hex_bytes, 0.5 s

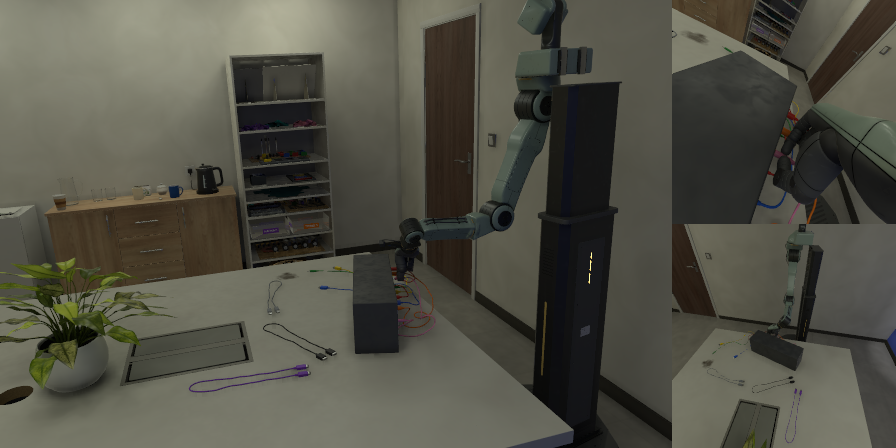R 203 710 1799, -10 100 0, 10 1 99, 0, tips 22 44 129, 25 65 131, 8 54 76, -13 52 68. Base. Camera 1574, -1 26 97, 100 5 0

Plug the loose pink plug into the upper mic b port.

7C78117FB8027FF7DAFFF800800800800800800800800800800800800800800800
